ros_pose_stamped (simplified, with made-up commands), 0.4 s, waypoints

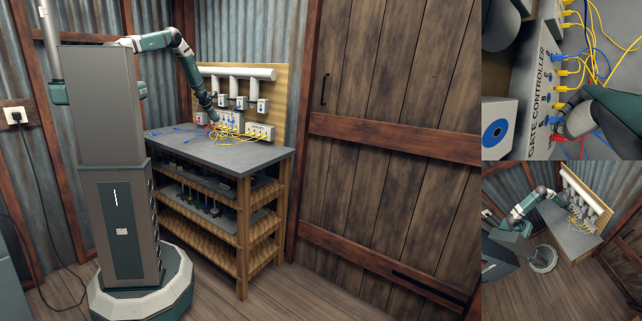R 591 -422 962, 88 -16 -45, -48 -35 -80, 0, tips 15 36 124, 16 58 125, 7 45 63. Base. Camera -1179 -460 1325, 93 -7 -35, -7 -100 1
pose: {position: {x: 0.5908, y: -0.4223, z: 0.9620}, orientation: {x: -0.676, y: 0.517, z: -0.469, w: 0.237}}
gripper: {position: 0.0002}
thumb: {thumb_x: 0.0147, thumb_y: 0.0363, thumb_z: 0.1239}
index: {index_x: 0.0158, index_y: 0.0584, index_z: 0.1251}
middle: {middle_x: 0.0068, middle_y: 0.0448, middle_z: 0.0629}
base: {forward: 0.0000, left: 0.0000, turn_left: 0.000}

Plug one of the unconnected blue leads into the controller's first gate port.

pose: {position: {x: 0.6030, y: -0.4314, z: 0.9646}, orientation: {x: -0.676, y: 0.516, z: -0.470, w: 0.237}}
gripper: {position: 0.0000}
thumb: {thumb_x: 0.0192, thumb_y: 0.0639, thumb_z: 0.1114}
index: {index_x: 0.0217, index_y: 0.0298, index_z: 0.1106}
middle: {middle_x: 0.0068, middle_y: 0.0448, middle_z: 0.0627}
base: {forward: 0.0001, left: 0.0000, turn_left: 0.000}
